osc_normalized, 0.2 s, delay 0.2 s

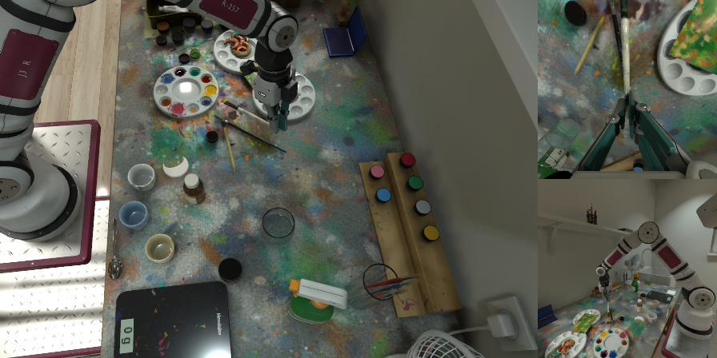R 852 131 83, 6 -19 -98, 71 70 -9, 4. Camera 734 -356 824, 10 43 -90, 99 -12 5

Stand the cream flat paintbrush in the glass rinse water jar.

[-0.023, -0.142, 0.215, -0.184, -0.078, -0.089, 1.00]
